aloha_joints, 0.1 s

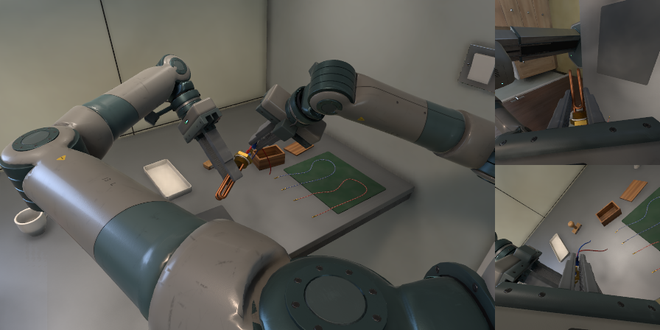R joints 77 -13 -70 88 -138 80 -75, 606 337 218, 49 51 -71, -5 -79 -61, 9. L joints 83 61 -80 80 129 -105 162, 531 387 172, -41 -56 -72, 52 50 -69, 27. Torso joints 731. Camera -44 280 609, 81 10 -57, 11 -99 -2
[1.451, 1.072, -1.392, 1.393, 2.248, -1.836, 2.828, 0.21, 1.346, -0.221, -1.220, 1.535, -2.401, 1.401, -1.312, 0.07, 0.731]

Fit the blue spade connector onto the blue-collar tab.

[1.455, 1.073, -1.390, 1.394, 2.251, -1.840, 2.831, 0.00, 1.349, -0.228, -1.250, 1.570, -2.482, 1.423, -1.231, 0.00, 0.729]
